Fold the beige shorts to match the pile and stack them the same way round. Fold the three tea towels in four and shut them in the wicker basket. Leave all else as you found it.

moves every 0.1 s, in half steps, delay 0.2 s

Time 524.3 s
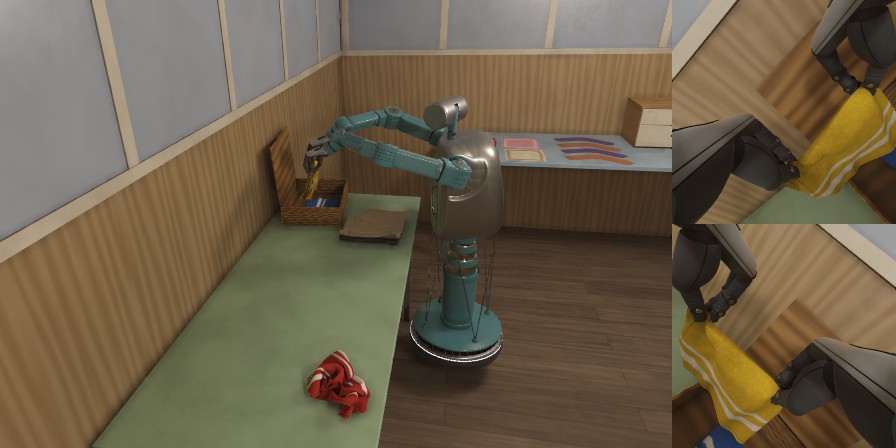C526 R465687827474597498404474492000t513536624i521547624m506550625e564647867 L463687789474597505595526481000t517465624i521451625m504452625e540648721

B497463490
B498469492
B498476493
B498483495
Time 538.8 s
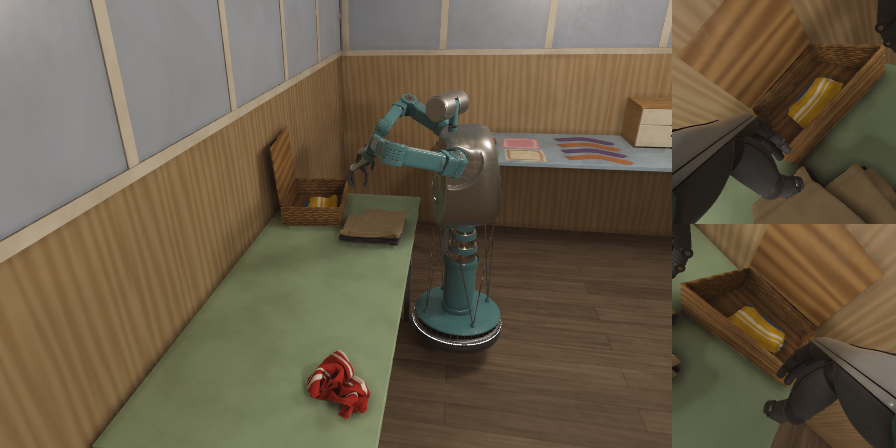C526 R532709859512599497403512520036t515521624i521572625m504572625e589643916 L520709801512599498597488480037t515479625i521427625m504427625e549649724

hold
R500500500
hold
B500504500
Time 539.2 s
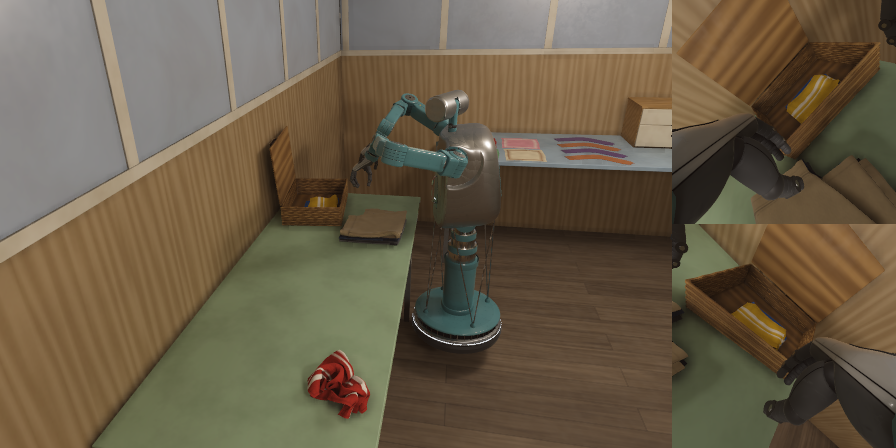C526 R535709858513599497403514521036t515521624i521572625m504572625e590643916 L523709799513599497597487480037t515479625i521427625m504427625e549649723

B499511500
B498518500
B497525499
B496531499
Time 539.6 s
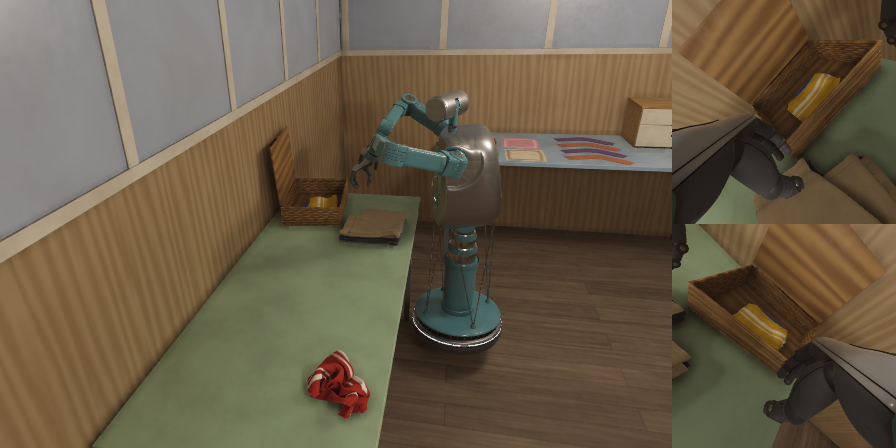C526 R535709856514599497403514521036t515521624i521572625m504572625e590643914 L522709797513599497597487480037t515479625i521427625m504427625e549649721

L499500498 B495538499
B494544499
B494549499
B494553499
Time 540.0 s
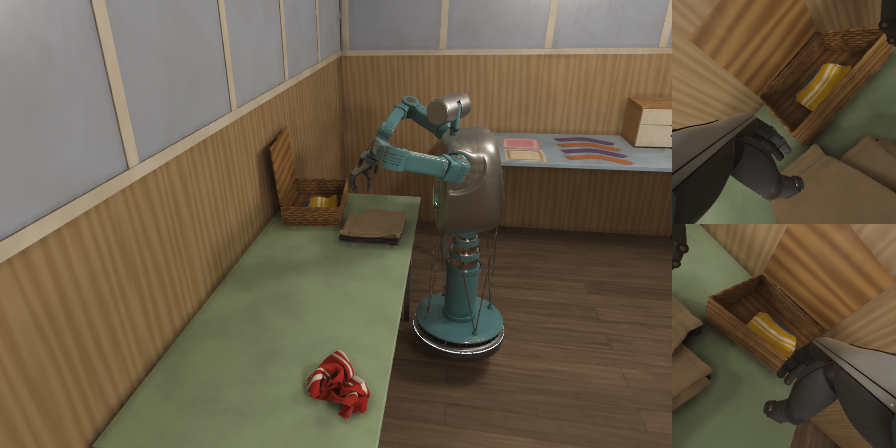C526 R534709841514599497403514521036t515521624i521572625m504572625e589643901 L521709782513599497597487479037t515479625i521427625m504427625e548649707

B493558499
B492562499
B492565498
B492566498
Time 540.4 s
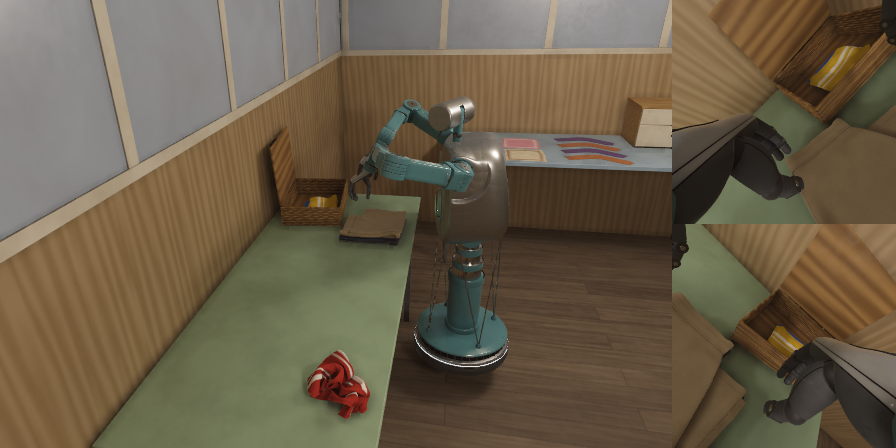C526 R532709816514599497403514521036t515521624i521572625m504572625e587643877 L519709757513599497597487479037t515479625i521427625m504427625e545649684

B492568499
B492569499
B492569498
B492568498
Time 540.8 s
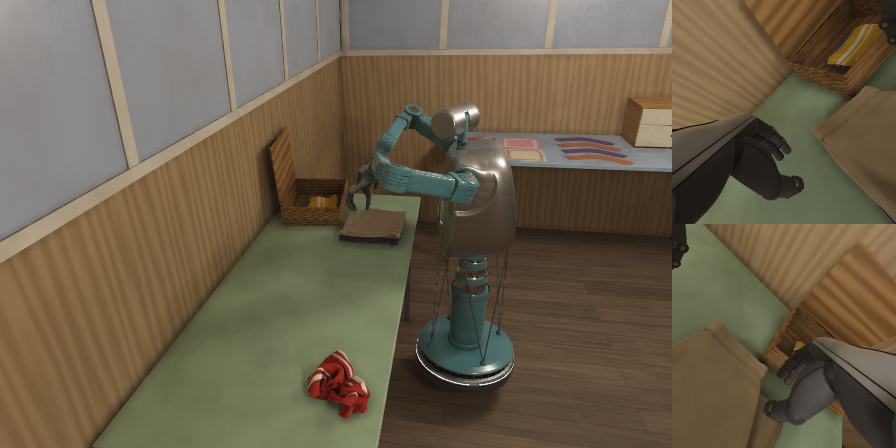C526 R529709786514599497403514522036t515521624i521572625m504572625e585643847 L516709727513599497597487479037t515479625i521427625m504427625e542649654

B492566499
B492564499
B493561499
B493558499
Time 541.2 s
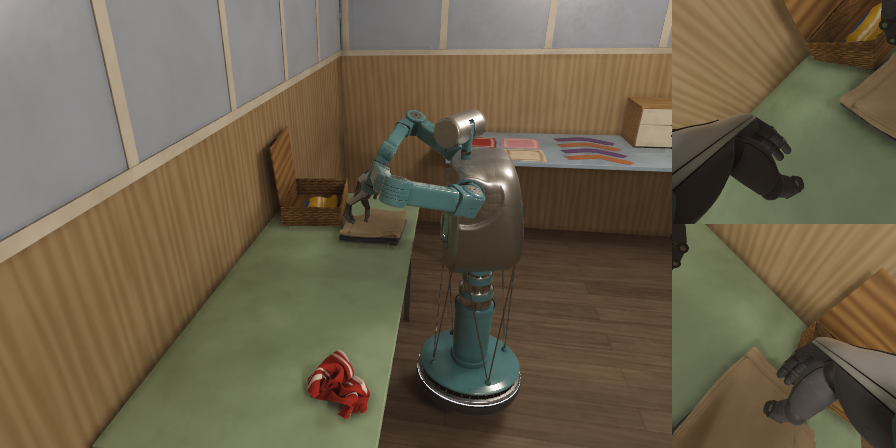C526 R526709756514599497403514522036t515521624i521572625m504572625e582643817 L513709697513599497597487478037t515479625i521427625m504427625e539649624

B493553499
B494548498
B495543499
B496537499
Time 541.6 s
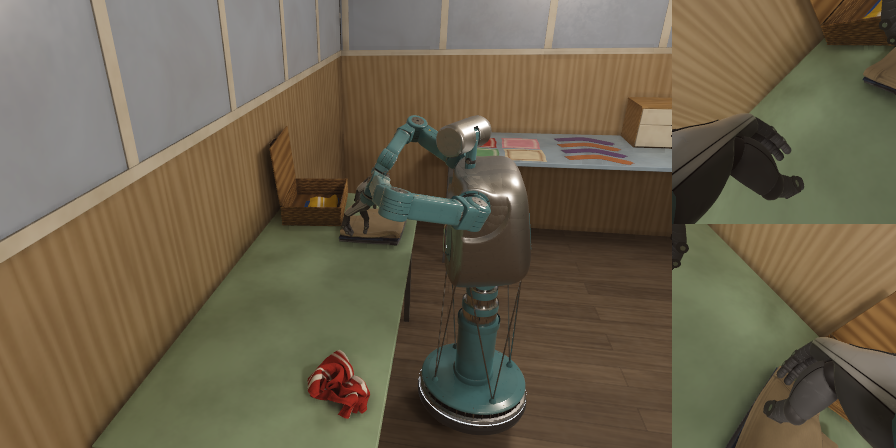C526 R524709731514599497404514523036t515521624i521572625m504572625e580643791 L510709672513599497597487478037t515479625i521427625m504427625e536649598

B496530499
B497524499
B498517500
B499510500
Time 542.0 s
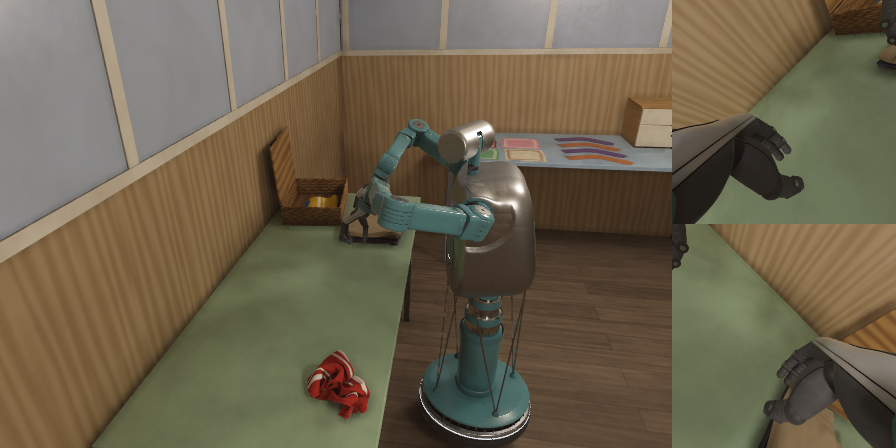C526 R523709717514599497404514523036t515521624i521572625m504572625e579643774 L509709658513599497597487477037t515479625i521427625m504427625e534649581

hold
B500504500
B500510500
B500519500
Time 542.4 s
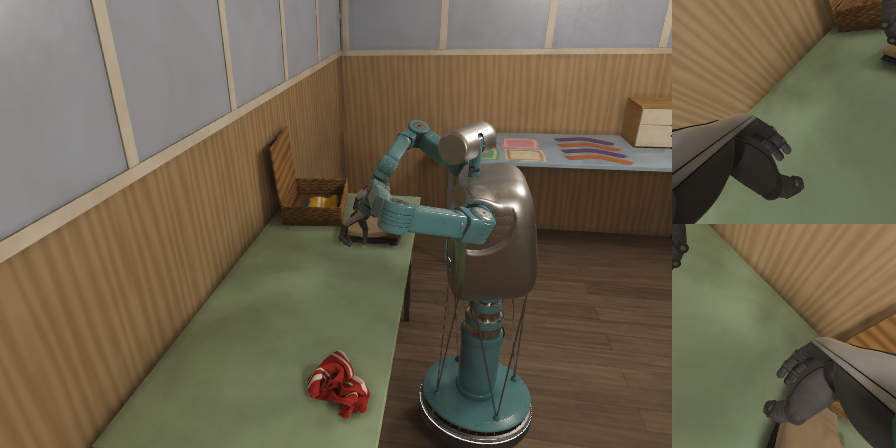C526 R522709712514599497404514523036t515521624i521572625m504572625e578643769 L508709653513599497596487477037t515479625i521427625m504427625e533649576

B501526500
B501532500
B500538500
B500544500
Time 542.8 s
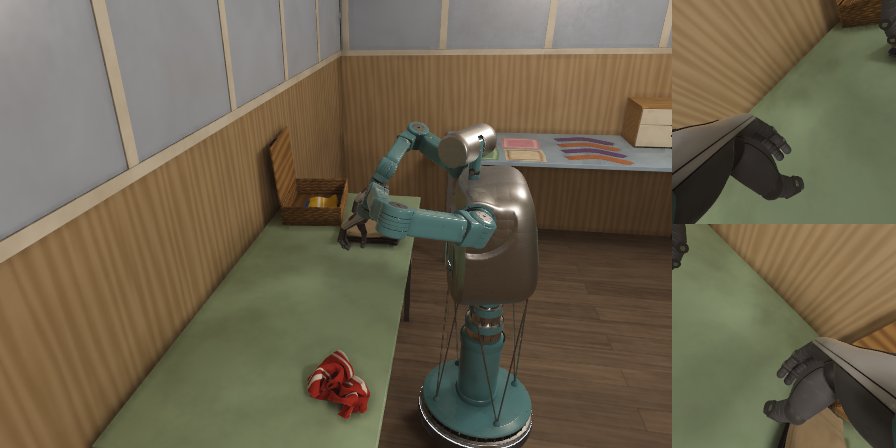C526 R520709703513599497404514523036t515521624i521572625m504572625e577643762 L506709644513599497597487477037t515479625i521427625m504427625e532649569

B501549500
B501554500
B501558500
B501561500
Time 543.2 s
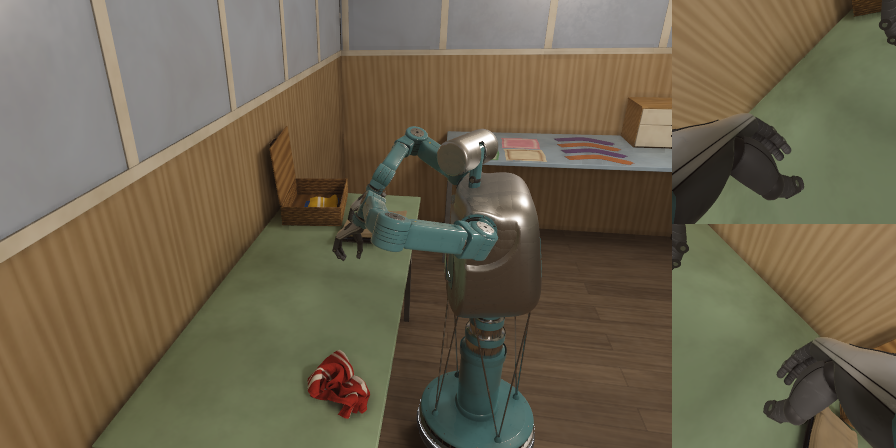C526 R515709683513599497404514523036t515521624i521572625m504572625e572643743 L501709625513599497597487477037t515479625i521427625m504427625e527649550

B501564500
B501567500
B501569500
B501569500
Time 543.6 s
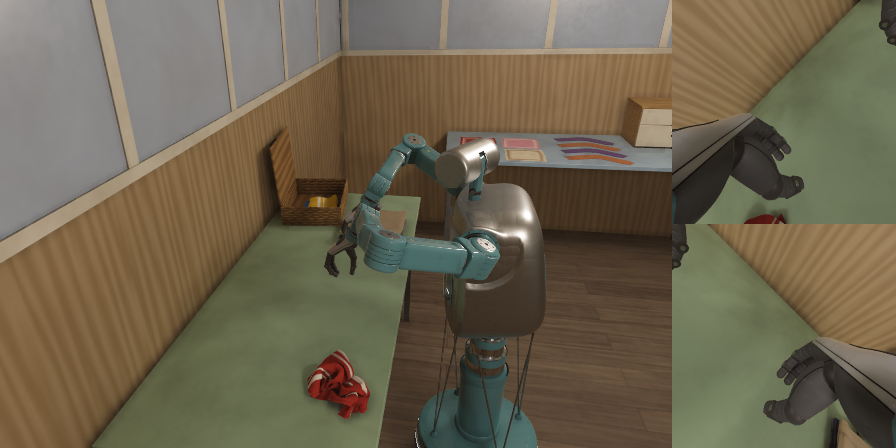C526 R508709656514599497404514523036t515521624i521572625m504572625e565643716 L494709597513599497597487477037t515479625i521427625m504427625e520649524

B501569500
B501569500
B501569500
B502567500
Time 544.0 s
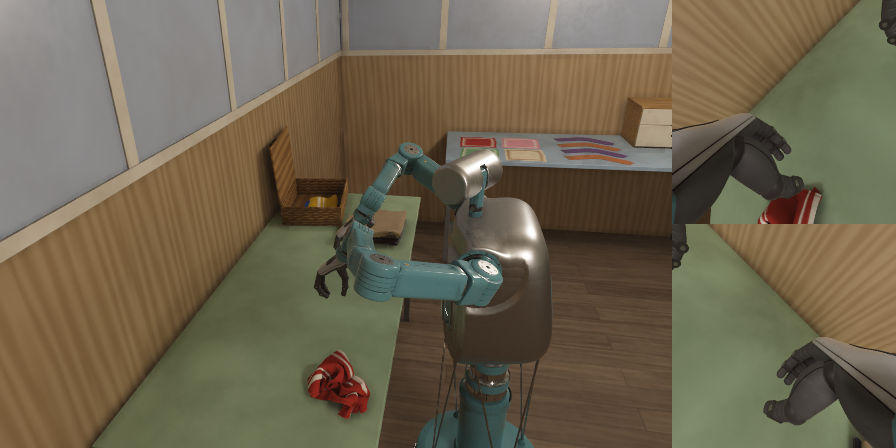C526 R501709625514599497404514523036t515521624i521572625m504572625e558643686 L487709567513599497596487477037t515479625i521427625m504427625e513649493

B502564500
B501561500
B500558500
B501553500
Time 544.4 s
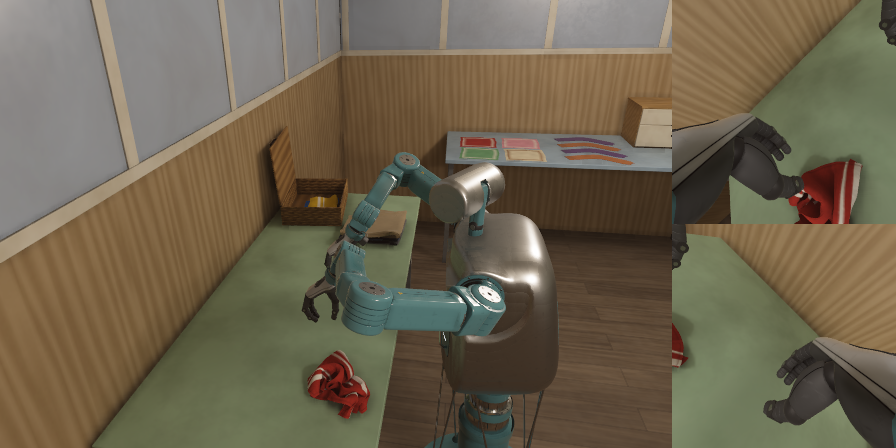C526 R493709596514599497404514523036t515521624i521572625m504572625e550643657 L479709538513599497596487477037t515479625i521427625m504427625e505649464

B501548500
B501543500
B500538500
B500532500
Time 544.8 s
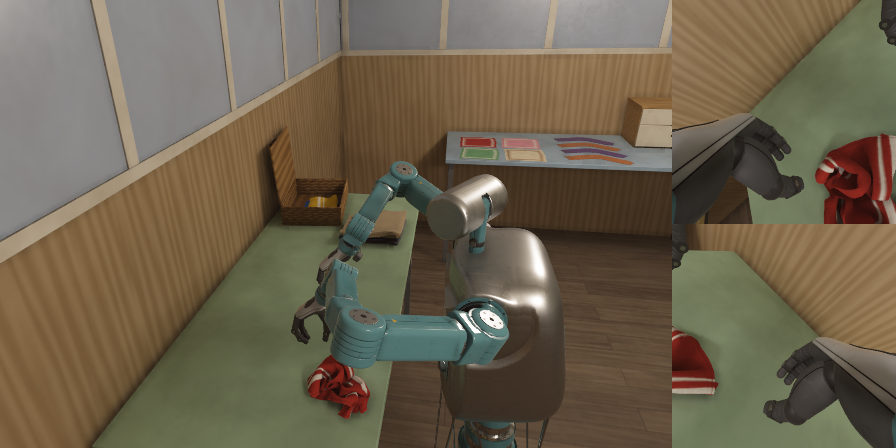C526 R488709574514599497404514523036t515521624i521572625m504572625e545643633 L474709515513599497596487477037t515479625i521427625m504427625e500649440

B501525500
B501518500
B500511500
B500505500
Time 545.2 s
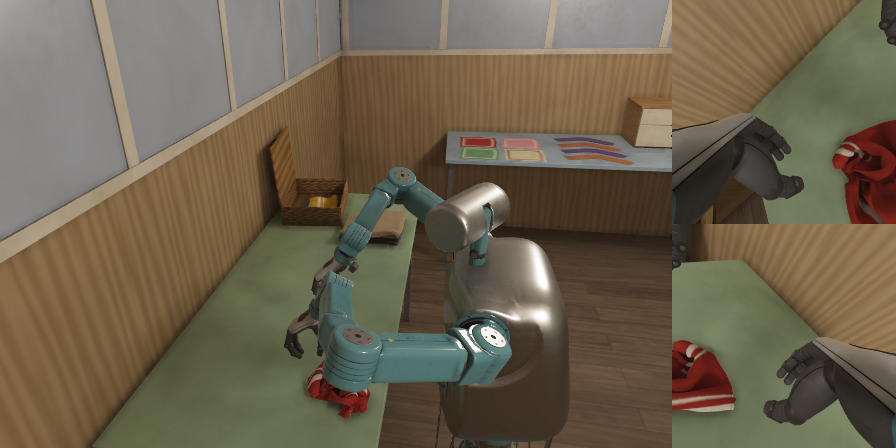C526 R485709561514599497404514523036t515521624i521572625m504572625e541643619 L471709502513599497596487477037t515479625i521427625m504427625e496649426

hold
hold
hold
hold
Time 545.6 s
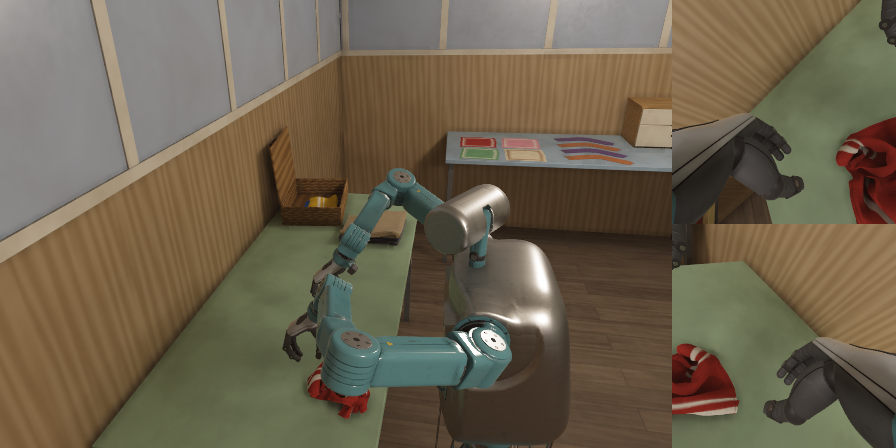C526 R484709559514599497404514523036t515521624i521572625m504572625e540643616 L470709500513599497596487477037t515479625i521427625m504427625e495649423

R499506503500498500500 L500510504t500502500i500498500m500499500
R498512505500496500500 L501520511t500503500i500497500m500497500
R497520508500492500500 L501532515501500502500
R498524510500490500500 L501540520
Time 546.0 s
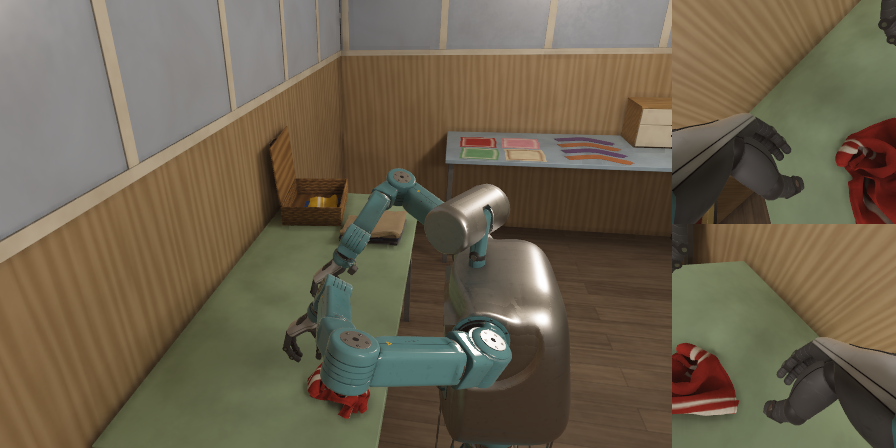C526 R484710559514599497403514522036t515521624i521572625m504572625e540643616 L470710501513599497597487477038t515479625i521427625m504427625e495649424

R498526510500488500500 L500544522501502502500
R496528511500488500500 L500544522
R496528511500490500500 L500546522501502502500
R496526511500490500500 L500546522
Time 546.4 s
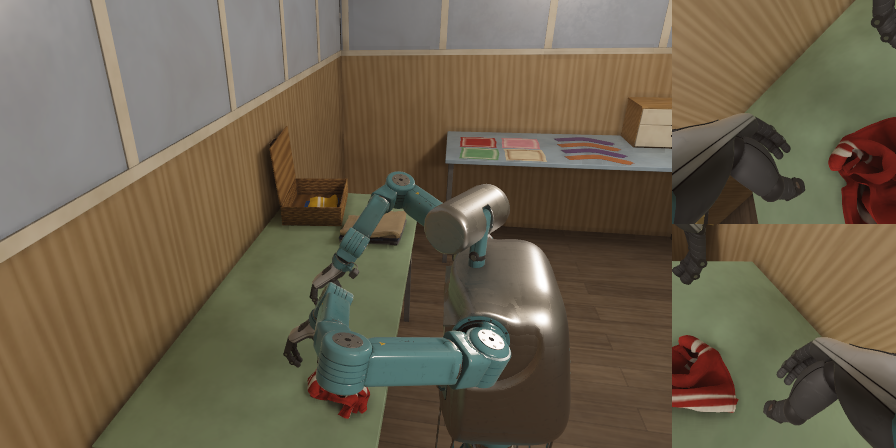C526 R483715561514599498402514514036t515521624i521572625m504572625e541646618 L470719505512599497597488477042t515481625i521425626m504424625e492653428

R496526511500490500500 L500544522502500504500e490520525
R496526511500488500500 L501544520e491516528
R496528511500488500500 L501544521
R498526510498490501500 L499542521501502502500
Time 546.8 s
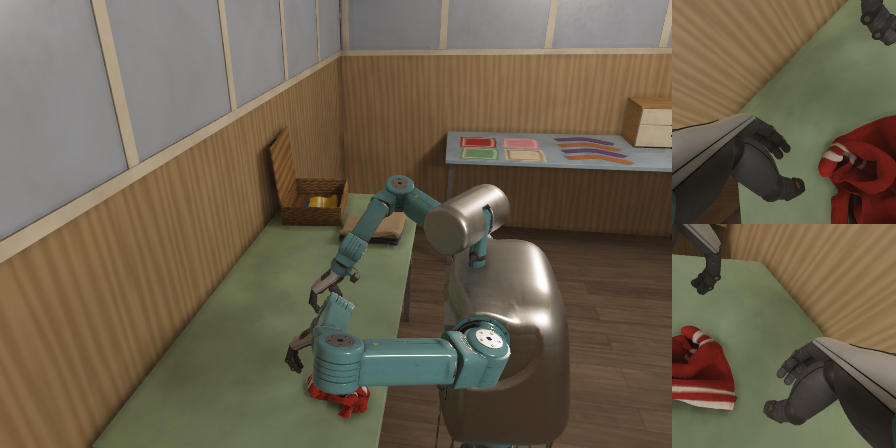C526 R483721564514599500401514507036t515521624i521572625m504572625e541650620 L470729510510599498597490476042t515481625i521425626m504424625e490658433

R497520508498492501500 L500536518
R498516505500494500500 L502524513
L501512506501500502500
hold
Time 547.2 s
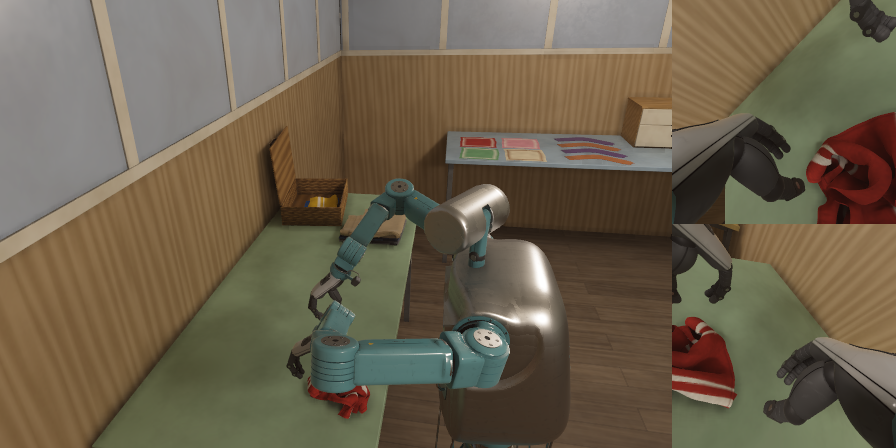C526 R482726566514599500401514500036t515521624i521572625m504572625e542654622 L470737514509600498596491475042t515481625i521425626m504424625e488663438

hold
hold
hold
L500508500501506502500t500501500i500499500m500499500
L501514502502512504500
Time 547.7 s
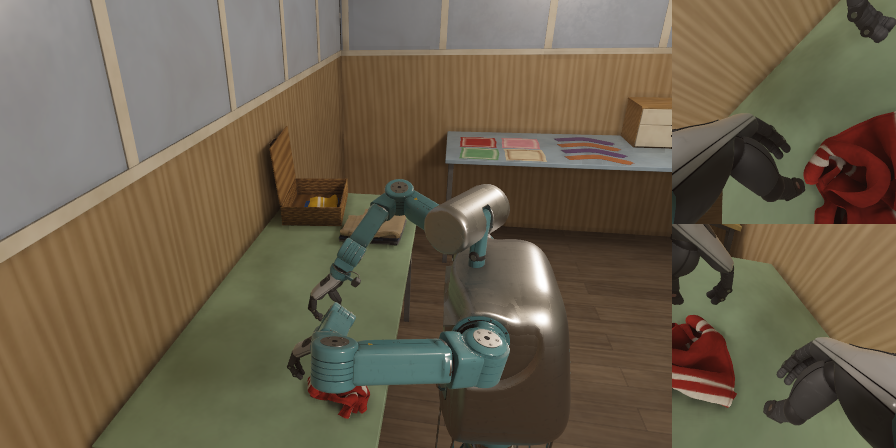C526 R482726566514599500401514499036t515521624i521572625m504572625e542654623 L470738515508600498597491475042t515481625i521425626m504424625e488664439

L501522502501518506500
L501528502502522508500
L503532501503524507500
L504532503503524507500
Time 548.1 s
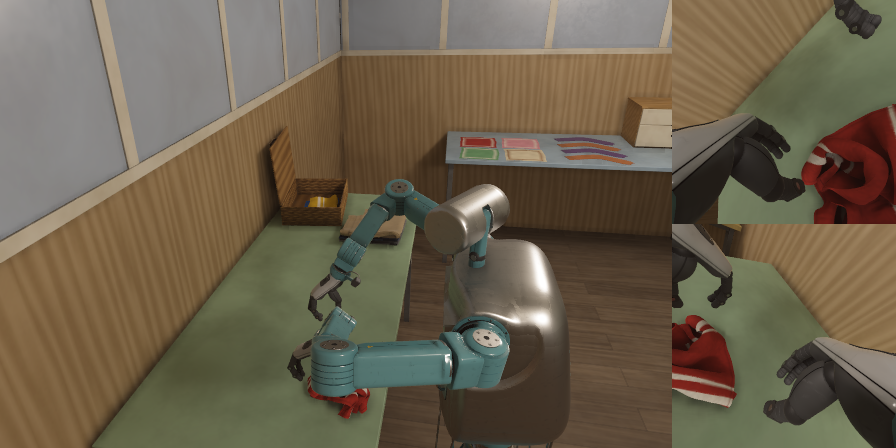C526 R482726566514599500401514499036t515521624i521572625m504572625e542654623 L470740515506600498594494468044t515482625i521424626m504423625e488666438

L502530504503518505500
L501532502501510502500e500514500
L500532500501504502500e499512503
L500530500
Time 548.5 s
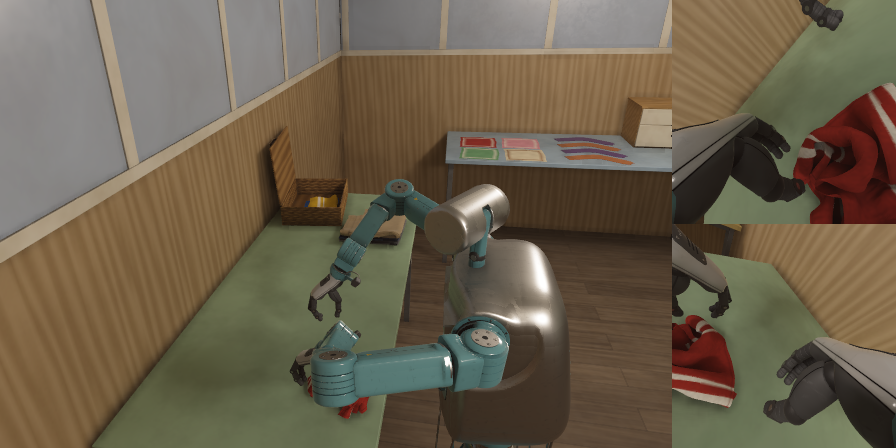C526 R482726566514599500401514499036t515521624i521572625m504572625e542654623 L470747516500600499588499453044t515482625i521424626m504423625e488671436

L500526500
L500518500
R501500502 L500510500
hold
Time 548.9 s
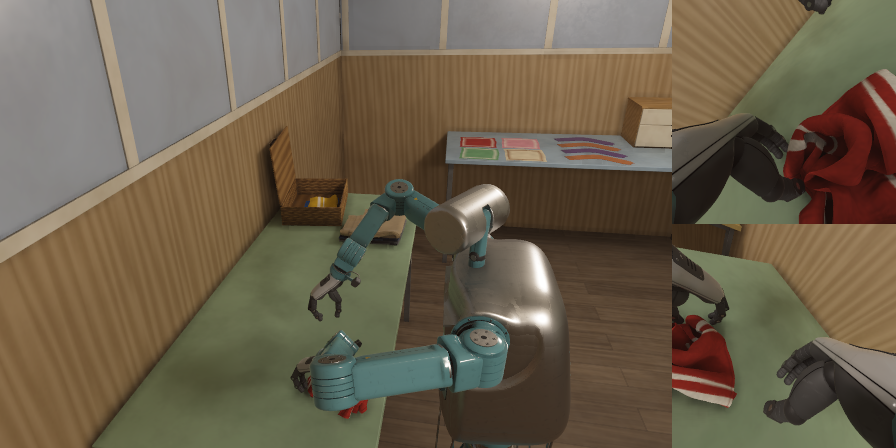C526 R482726566514599500401514499036t515521624i521572625m504572625e542654623 L470753516500600500587500451044t515482625i521424626m504423625e488674437

hold
hold
Lt500494500i500505500m500505500
hold
Li500505500m500505500
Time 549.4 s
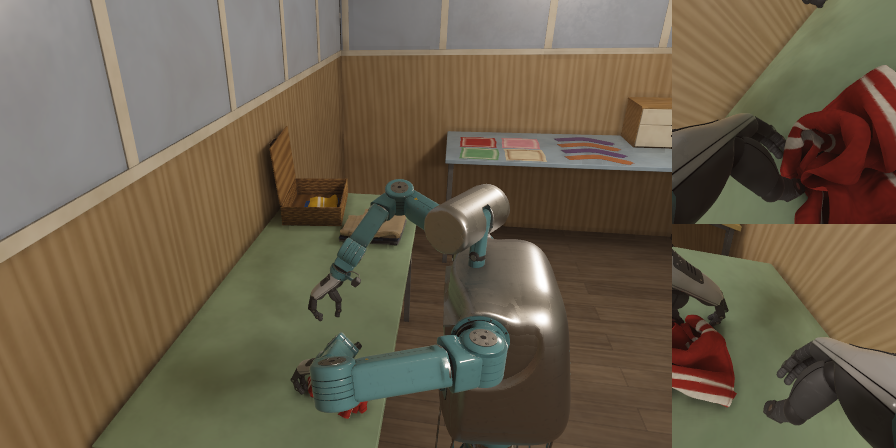C526 R482726566514599500401514499036t515521624i521572625m504572625e542654623 L470755516500600500587500451044t515482625i521424626m504423625e488675437

Lt500495500i500505500m500505500
Lt500495500i500505500m500505500
Lt500495500i500506500m500505500
Lt500495500i500506500m500505500
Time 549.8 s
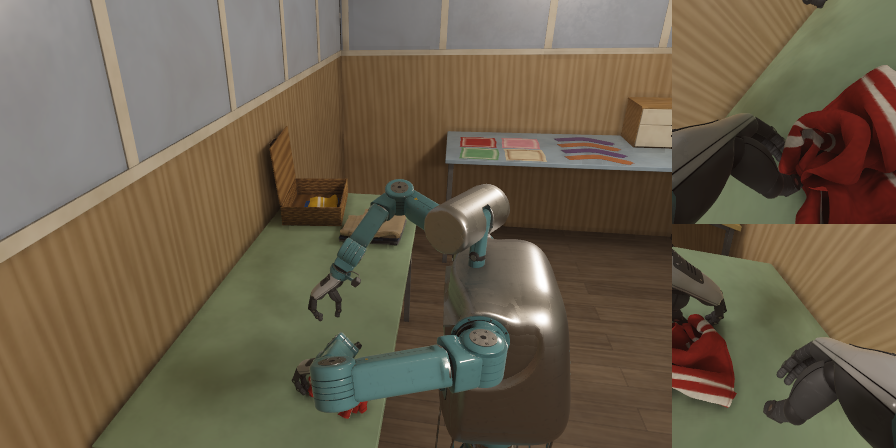C526 R482726566514599500401514499036t515521624i521572625m504572625e542654623 L470755516500600500587500451030t515475625i521430626m504430625e488675437

Lt500495500i500506500m500505500
Lt500495500i500506500m500505500
Lt500495500i500506500m500505500
Lt500495500i500506500m500505500
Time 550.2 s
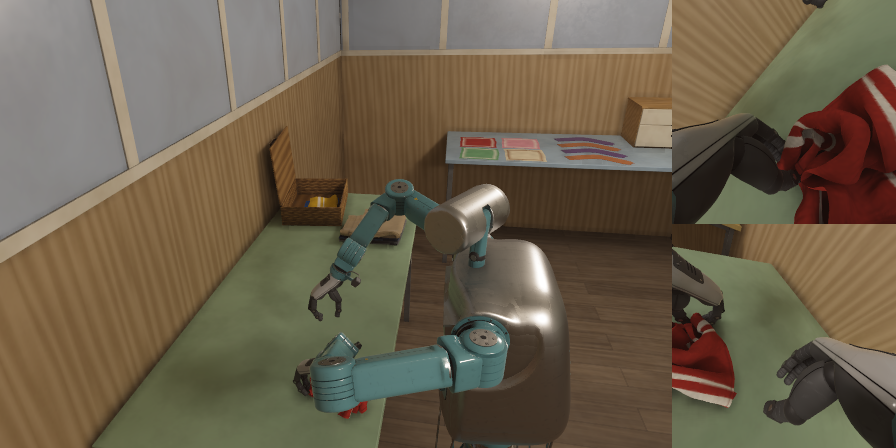C526 R482726566514599500401514499036t515521624i521572625m504572625e542654623 L470755516500600500587500451018t515469625i521437626m504436625e488675437

Lt500495500i500506500m500505500
Lt500494500i500506500m500505500
Lt500494500i500507500m500505500
Lt500494500i500507499m500506500
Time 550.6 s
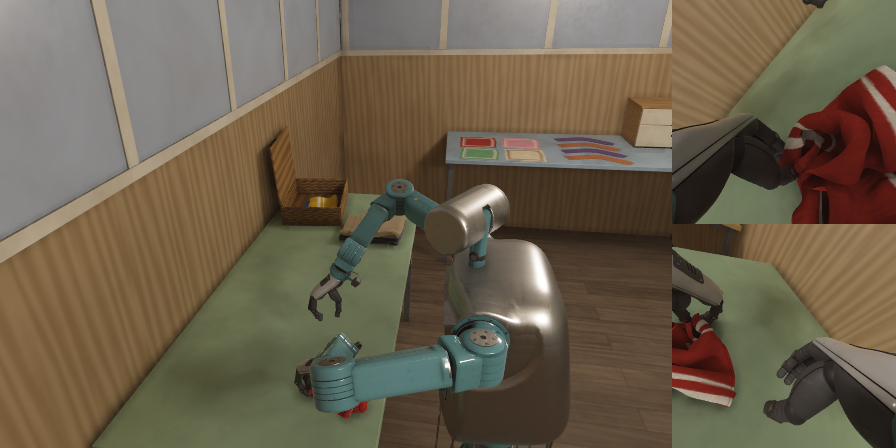C526 R482726566514599500401514499036t515521624i521572625m504572625e542654623 L470755516500600500587500451006t515464625i521444626m504442626e488675437

Lt500493499i500507498m500506499
Lt500493499m500506500
Lt501497499i499504499m500506500
Lt502490497i498507498m500502499
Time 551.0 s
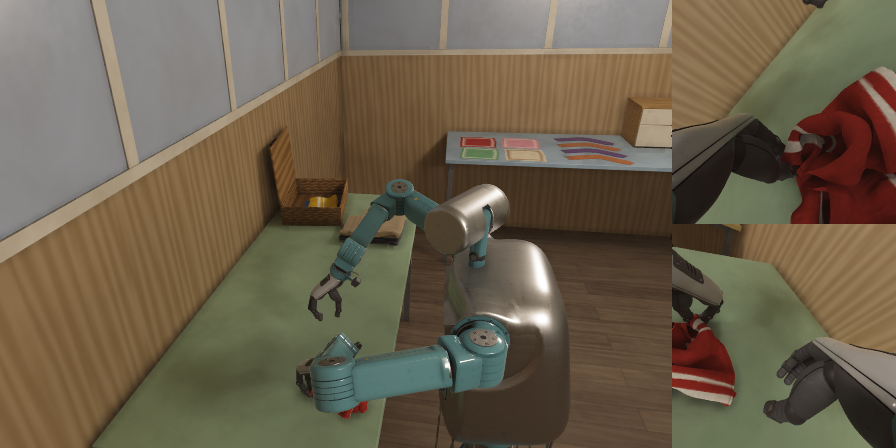C526 R482726566514599500401514499036t515521624i521572625m504572625e542654623 L470755516500600500587500451000t514461626i522448626m504448625e488675437

Lt503475490i497517493m500506496
Lt506462481i497526487m501510493
Lt507459477i496527485m501512492
Lt507462479i495524487
